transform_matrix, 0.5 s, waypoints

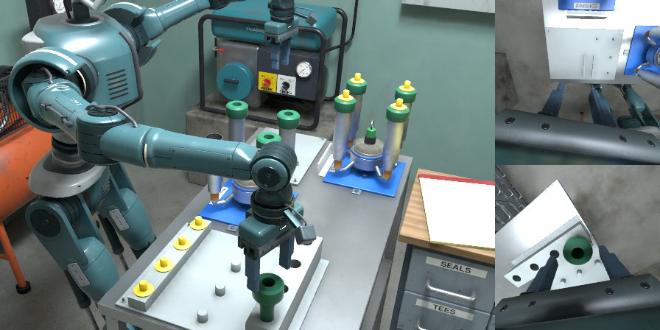R 568 -496 165, 1 0 -100, -54 -84 0, 72. L 479 271 272, 1 -1 -100, -40 -92 0, 42. Base. Camera 650 -1209 783, -15 86 -49, 98 18 2
right matrix: 0.841 -0.541 0.007 0.568 -0.541 -0.841 -0.002 -0.496 0.007 -0.002 -1.000 0.165; gripper: 0.072
left matrix: 0.915 -0.402 0.007 0.479 -0.402 -0.915 -0.009 0.271 0.010 0.005 -1.000 0.272; gripper: 0.042
base: 0.000 0.000 0.000

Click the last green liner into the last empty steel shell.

right matrix: 0.839 -0.544 0.006 0.567 -0.544 -0.839 -0.001 -0.495 0.006 -0.002 -1.000 0.124
